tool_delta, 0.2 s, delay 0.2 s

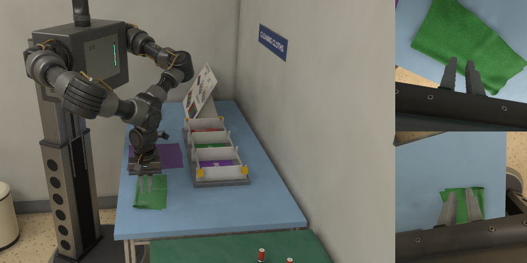R -174 753 1167, 0 100 0, -99 0 -12, 16. L -187 787 1350, 0 100 1, 45 1 -90, 16. Base. Camera 1662, 0 41 91, 100 -1 0

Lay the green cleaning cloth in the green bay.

R500500501500500500500 L507526492499500539500 B500500500
